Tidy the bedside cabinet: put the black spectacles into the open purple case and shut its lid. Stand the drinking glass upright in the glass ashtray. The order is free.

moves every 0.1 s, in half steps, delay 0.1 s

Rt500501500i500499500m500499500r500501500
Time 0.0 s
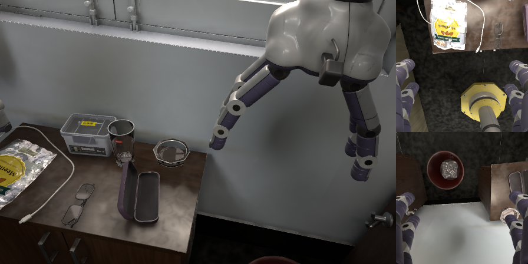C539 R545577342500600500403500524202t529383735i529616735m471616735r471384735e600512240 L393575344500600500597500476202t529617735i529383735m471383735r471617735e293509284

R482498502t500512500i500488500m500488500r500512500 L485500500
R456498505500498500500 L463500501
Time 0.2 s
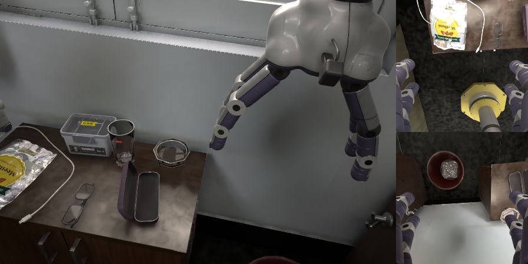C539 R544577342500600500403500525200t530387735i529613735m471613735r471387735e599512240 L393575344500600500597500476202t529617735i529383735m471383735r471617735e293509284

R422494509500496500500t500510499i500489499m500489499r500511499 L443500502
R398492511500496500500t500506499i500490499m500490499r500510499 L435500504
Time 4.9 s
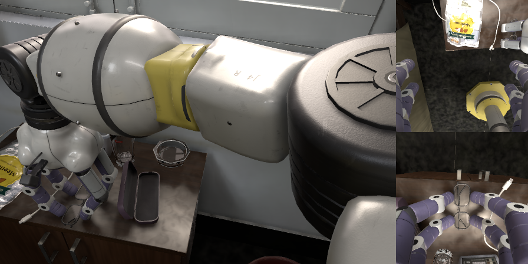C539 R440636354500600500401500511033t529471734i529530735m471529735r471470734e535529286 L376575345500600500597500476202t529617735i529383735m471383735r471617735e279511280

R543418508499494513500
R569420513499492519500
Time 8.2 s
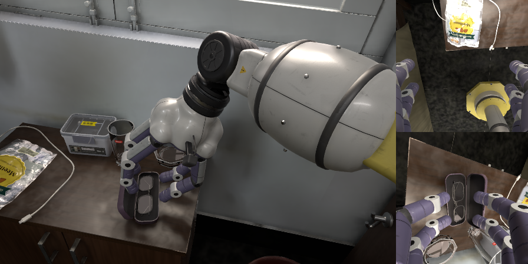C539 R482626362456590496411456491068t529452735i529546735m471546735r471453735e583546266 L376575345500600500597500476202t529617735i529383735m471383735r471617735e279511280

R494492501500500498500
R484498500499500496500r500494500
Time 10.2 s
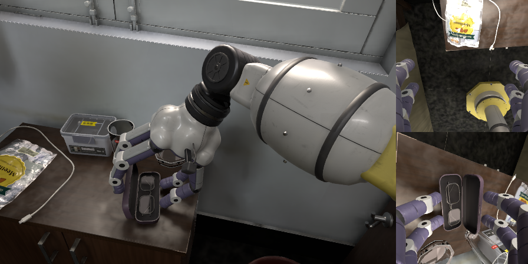C539 R479631362449586496415449492090t529444734i529559735m471559734r471444734e585553265 L376575345500600500597500476202t529617735i529383735m471383735r471617735e279511280

R513510501t500509498i500483497m500483497r500513498
R515514500t500512498i500481497m500481497r500516498
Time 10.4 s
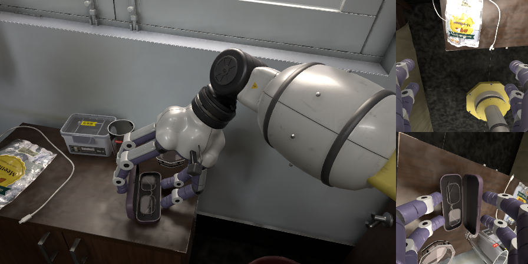C539 R481631362447585495416447492074t529450734i529549733m471549733r471451733e586554265 L376575345500600500597500476202t529617735i529383735m471383735r471617735e279511280

R510510499t500512499i500486498m500485498r500515498
R510506499t500510499i500489499m500488499r500513498
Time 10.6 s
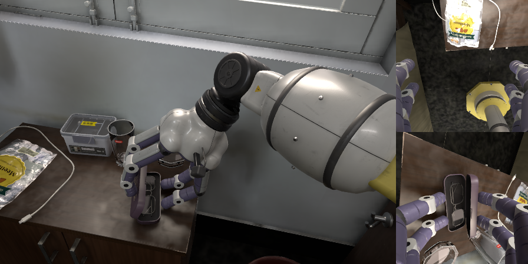C539 R482632362447585495416447492057t529457732i529540732m471540732r471459732e586555265 L376575345500600500597500476202t529617735i529383735m471383735r471617735e279511280

R506504500t500509499i500491499m500490499r500511498
R504502501t500508499i500491499m500491499r500510499
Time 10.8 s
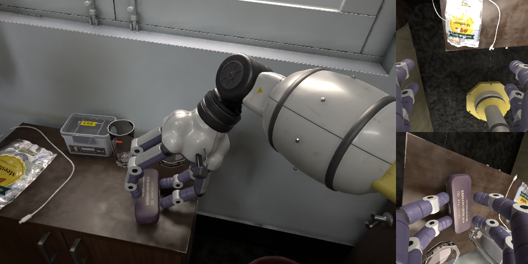C539 R483633362447585495416447492046t529463732i529534731m471533731r471467731e587555264 L376575345500600500597500476202t529617735i529383735m471383735r471617735e279511280

Rt500508499i500492499m500492499r500508499
Rt500495503i500508504m500509504r500491504
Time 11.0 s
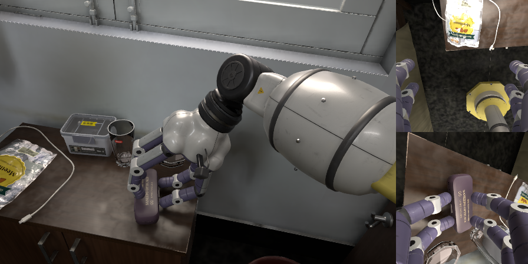C539 R483633362447585495416447492035t529468731i529529731m471528730r471472730e587555264 L376575345500600500597500476202t529617735i529383735m471383735r471617735e279511280

hold
Ri500510503
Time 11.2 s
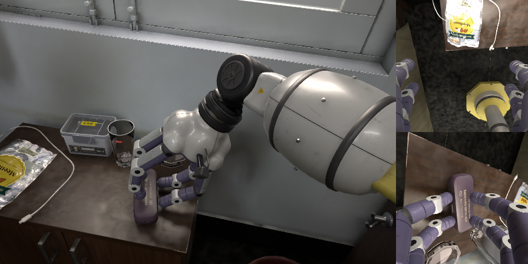C539 R483633362447585495416447492047t529463734i529536734m471536734r471464734e587555264 L376575345500600500597500476202t529617735i529383735m471383735r471617735e279511280

R502492500t500491501i500510501m500510501r500490501
R511470501t500491500i500510500m500510500r500491500
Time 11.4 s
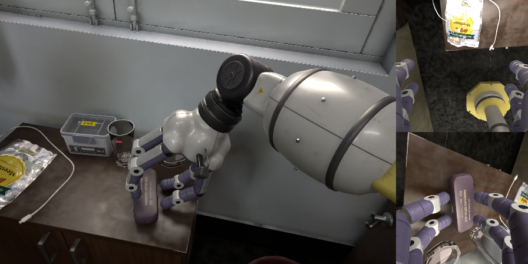C539 R483633362447585495416447492055t529459735i529540735m471540735r471460734e587555264 L376575345500600500597500476202t529617735i529383735m471383735r471617735e279511280

R514444507501502498500i500508500m500508500r500492500
R498422523503506489500
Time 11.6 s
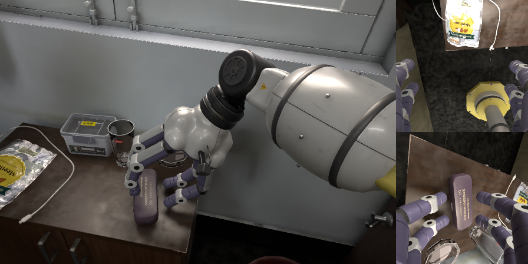C539 R485627363447585496415447492068t529453734i529547735m471547735r471454735e587552264 L376575345500600500597500476202t529617735i529383735m471383735r471617735e279511280

R474414537503510479500
R451412552505512470500
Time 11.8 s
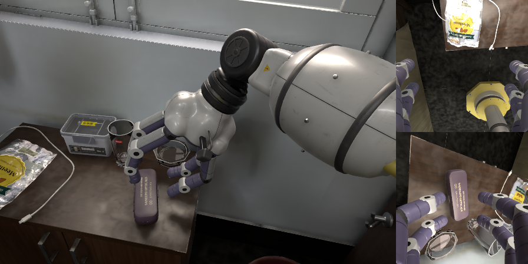C539 R483618366453588498412453495070t529452734i529548735m471548735r471452735e583546266 L376575345500600500597500476202t529617735i529383735m471383735r471617735e280511280

R440418558506514466500
R428428566509518461500
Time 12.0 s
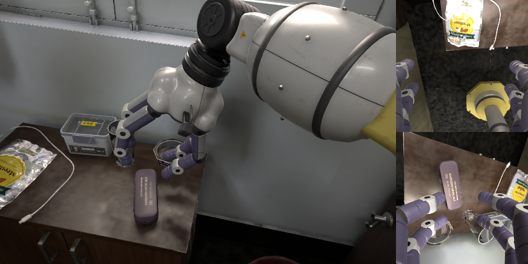C539 R478610372463593502407463499070t529452734i529548735m471548735r471452735e573537272 L376575345500600500597500476202t529617735i529383735m471383735r471617735e280511280

R426446568512520458500
R422470573514522457500e350444552
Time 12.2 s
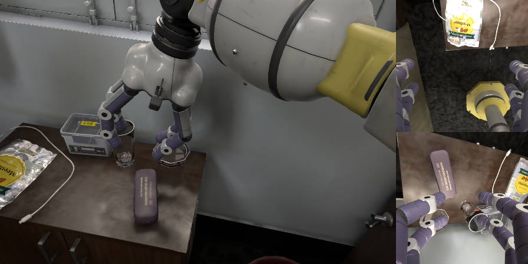C539 R471604379476597506403476504070t529452734i529548735m471548735r471452735e559529278 L376575345500600500597500476202t529617735i529383735m471383735r471617735e280511280

R423488571516520459500e346480553
R437502559514518466500e371496537
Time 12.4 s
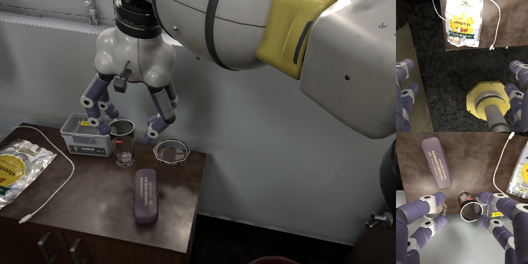C539 R464603387490599511401489511070t529452734i529548735m471548735r471452735e543527283 L376575345500600500597500476202t529617735i529383735m471383735r471617735e280511280

R453500543512512474500
R477498524511508487500
